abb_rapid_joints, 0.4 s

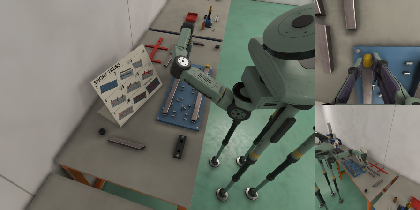R joints 27 106 89 80 74 93 1, 435 -542 57, 0 0 -100, -94 33 0, 23. Torso joints 574. Base. Camera 651 625 919, -1 -65 -76, -100 2 0
MoveAbsJ [27.5,106.0,89.2,80.5,74.4,93.3,1.0], vmax, fine, tool0;
g_MoveTo 22.6;
Set_torso [573.8];
Set_base [0.0,0.0,0.0];

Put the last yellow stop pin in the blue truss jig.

g_MoveTo 32.8;
Set_base [-0.1,-0.2,0.0];
